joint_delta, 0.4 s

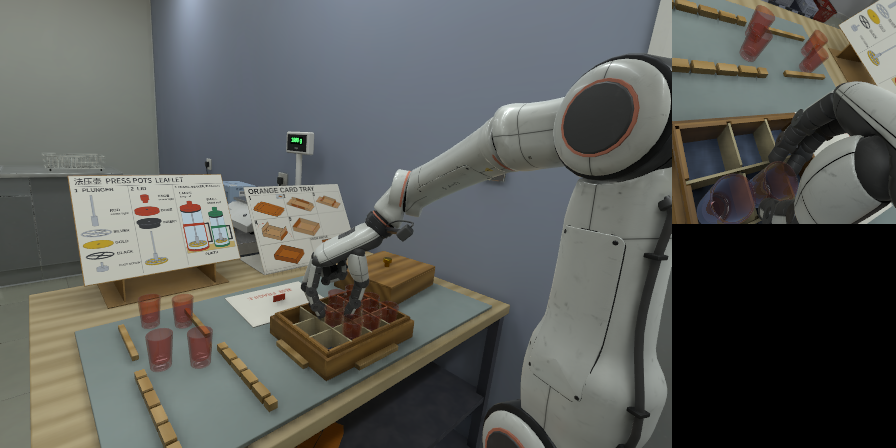R joints 26 -6 119 21 70 -108, 498 -68 933, 1 -1 -100, 73 69 0, 36, tips 21 37 177, 34 95 178, 9 95 178, -14 60 80, -31 59 72. Torso joints 370. Base. Camera 4 405 1278, 71 -66 -23, -67 -74 6

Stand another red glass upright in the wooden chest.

R501499500500501499508t500495500i500505500m500505500r500500501l501500501 B500500500
